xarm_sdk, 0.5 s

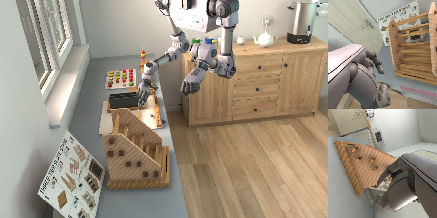R 383 -137 177, 73 3 -68, 39 81 44, 10, tips 15 28 125, 22 64 126, 5 44 75, -11 40 66, -27 38 60. L 401 276 377, 8 2 -100, -100 0 -8, 11, tips 15 -28 108, 22 -65 109, 5 -44 74, -11 -40 66, -27 -38 59. Base. Camera 1429 1147 1083, -60 -62 -50, -69 72 -6
right.set_servo_cartesian([383.2, -137.4, 177.0, 147.3, 35.5, 134.1])
right.set_gripper_position(92)
right.move_thumb(15.0, 28.4, 124.5)
right.move_index(22.0, 64.2, 125.8)
right.move_middle(5.0, 43.5, 74.7)
right.move_ring(-11.3, 40.0, 65.8)
right.move_little(-27.1, 37.9, 59.9)
left.set_servo_cartesian([401.2, 276.4, 377.2, -175.5, 1.1, -90.1])
left.set_gripper_position(95)
left.move_thumb(15.3, -28.4, 108.5)
left.move_index(22.5, -64.5, 109.1)
left.move_middle(5.0, -43.6, 73.8)
left.move_ring(-11.3, -39.8, 66.0)
left.move_little(-27.1, -37.7, 59.2)
base.move(0.0, 0.0, 0.0)

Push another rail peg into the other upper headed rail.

right.set_servo_cartesian([350.0, -158.7, 152.0, 152.2, 18.0, 124.9])
right.set_gripper_position(90)
right.move_thumb(15.1, 28.5, 124.5)
right.move_index(22.1, 64.3, 125.8)
right.move_middle(5.0, 43.4, 74.3)
right.move_ring(-11.3, 40.0, 66.2)
right.move_little(-27.1, 37.9, 60.0)
left.set_servo_cartesian([401.3, 276.7, 376.9, -175.5, 1.1, -90.1])
left.set_gripper_position(92)
left.move_index(22.0, -63.9, 109.1)
left.move_middle(5.0, -43.6, 73.7)
left.move_ring(-11.5, -39.7, 65.3)
left.move_little(-27.3, -37.3, 58.5)
